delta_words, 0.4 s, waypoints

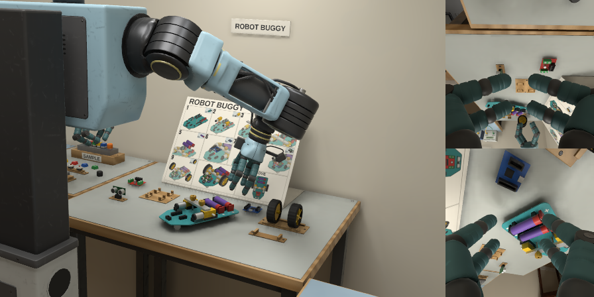R 63 447 1327, -34 94 0, 3 1 -100, 55, tips 18 -36 131, 19 35 131, -19 36 131, -19 -36 131. L -363 402 1499, 36 91 -18, 45 0 89, 16, tips 19 16 109, 19 -16 109, -19 -16 109, -19 16 109. Base. Camera 534, 1 25 97, 100 -4 0

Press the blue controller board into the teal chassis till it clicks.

R right 30 down 14 near 2 tipaway 2 ccw 44 tipright 5 open 1t500499500i500500500m500500500r500500500 L right 0 open 1t500501500i500500500m500499500r500501500 B500500500
